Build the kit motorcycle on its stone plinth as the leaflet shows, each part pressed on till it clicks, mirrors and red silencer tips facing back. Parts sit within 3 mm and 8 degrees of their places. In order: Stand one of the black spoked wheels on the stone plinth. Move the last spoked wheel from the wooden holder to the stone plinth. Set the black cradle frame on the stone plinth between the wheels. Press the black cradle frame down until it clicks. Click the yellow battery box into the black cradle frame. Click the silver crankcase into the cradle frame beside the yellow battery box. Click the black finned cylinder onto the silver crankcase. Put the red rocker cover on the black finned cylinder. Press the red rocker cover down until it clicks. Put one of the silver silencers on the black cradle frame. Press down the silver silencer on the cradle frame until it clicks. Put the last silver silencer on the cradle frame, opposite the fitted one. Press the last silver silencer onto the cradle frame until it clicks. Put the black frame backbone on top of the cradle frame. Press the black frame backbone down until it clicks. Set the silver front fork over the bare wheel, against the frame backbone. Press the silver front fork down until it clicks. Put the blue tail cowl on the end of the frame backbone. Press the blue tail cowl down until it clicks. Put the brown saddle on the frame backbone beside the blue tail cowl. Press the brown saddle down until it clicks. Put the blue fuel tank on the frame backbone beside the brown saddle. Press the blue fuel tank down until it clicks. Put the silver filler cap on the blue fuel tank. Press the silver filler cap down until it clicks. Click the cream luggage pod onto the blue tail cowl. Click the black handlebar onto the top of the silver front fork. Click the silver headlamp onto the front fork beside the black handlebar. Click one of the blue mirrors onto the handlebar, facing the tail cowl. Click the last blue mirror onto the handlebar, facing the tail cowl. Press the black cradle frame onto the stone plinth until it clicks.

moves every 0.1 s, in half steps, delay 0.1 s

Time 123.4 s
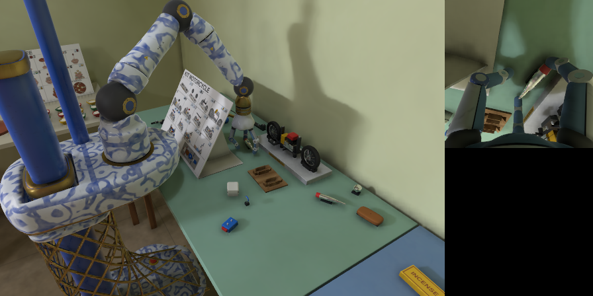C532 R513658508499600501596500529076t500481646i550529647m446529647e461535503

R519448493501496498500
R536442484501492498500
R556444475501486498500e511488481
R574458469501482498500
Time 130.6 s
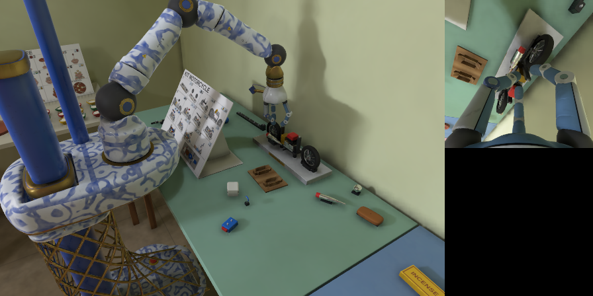C532 R543629503507600505588492547026t500496647i525515646m474515646e467529493

Ri496498500m504498500
Ri496498500m504498500
Ri497498500m504498500
R500502500i497498500m504498500
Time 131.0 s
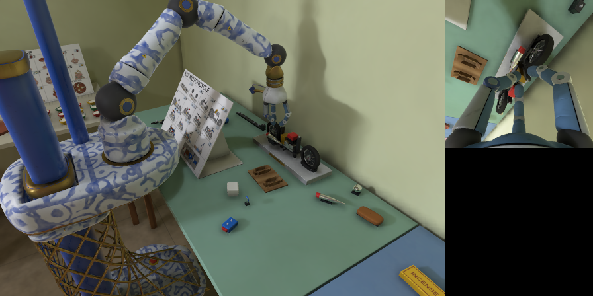C532 R543629503507600505588492547020t500496647i521513646m478513646e467529493

R500506500i497498500m504497500
R500512500i496498500m504497500
R500516500i496498500m504497500
R500520500i496498500m504498500
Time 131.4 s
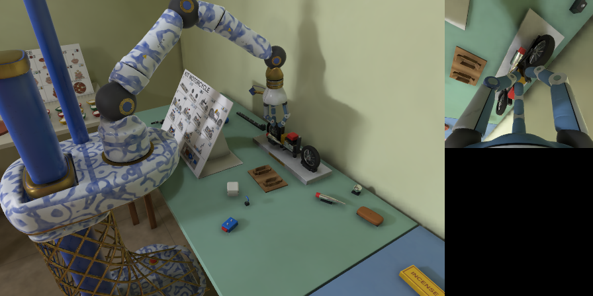C532 R543631503507600505588492547013t500496647i517510646m483510646e468530493

R498522499i496497500m504498500
R498522499i496497500m504498500
R500522500i496497500m504498500
R500524500i496498500m504497500
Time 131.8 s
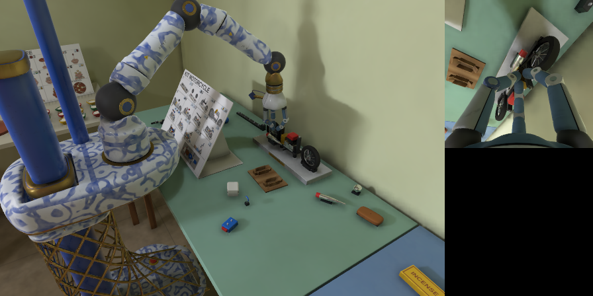C532 R543636503507600505588492547006t500496647i513507646m488507647e469532493

R500524500i496498500m504497500
R500520500i496498500m504497500
R500518500i496497500m505497500
R500512500i495497500m505497500
